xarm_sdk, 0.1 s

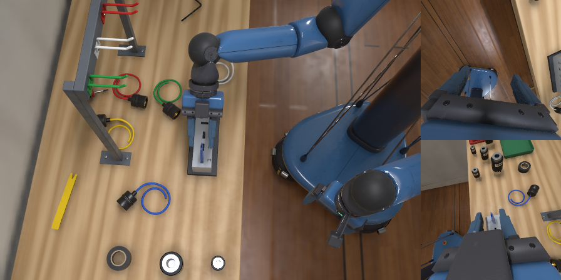R 564 -379 1029, 57 40 -72, 58 -82 1, 38. L 520 -42 1023, 8 -8 -99, -2 -100 8, 94. Camera 814 -153 1964, -27 -21 -94, -62 78 0
right.set_servo_cartesian([563.6, -379.0, 1028.8, 179.5, -44.3, 35.5])
right.set_gripper_position(343)
left.set_servo_cartesian([520.3, -41.6, 1023.0, 175.5, -4.5, -1.0])
left.set_gripper_position(850)

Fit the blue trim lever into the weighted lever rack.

right.set_servo_cartesian([539.4, -396.1, 1060.3, 179.7, -44.4, 35.5])
left.set_servo_cartesian([520.1, -41.9, 1023.2, 175.5, -4.6, -1.0])
